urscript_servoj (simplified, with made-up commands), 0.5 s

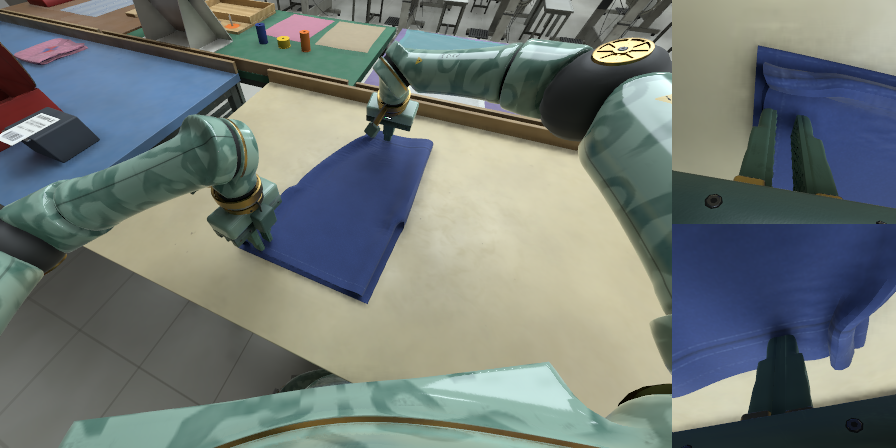R joints 109 18 -114 58 -118 78 -128, 728 -207 27, 34 -18 -92, 49 87 1, 0. L joints 80 32 -70 120 127 -136 8, 426 117 28, -5 2 -100, 81 -58 -5, 13. Torso joints 201. Base. Head -6 57. Camera 199 -7 420, 54 -5 -84, -10 -99 0
right: servoj([1.9109, 0.3163, -1.9810, 1.0102, -2.0636, 1.3534, -2.2365])
right: rq_move(255)
left: servoj([1.3910, 0.5655, -1.2246, 2.0943, 2.2249, -2.3666, 0.1362])
left: rq_move(224)
set_torso([0.201])
set_base([0.000, 0.000, 0.0000])
set_head([-0.1009, 0.9986])

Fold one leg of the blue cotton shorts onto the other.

right: servoj([1.9017, 0.2910, -1.9786, 0.9801, -2.0652, 1.3470, -2.2337])
left: servoj([1.3843, 0.5763, -1.2189, 2.0806, 2.2258, -2.3651, 0.1192])
set_base([0.000, 0.000, -0.0001])
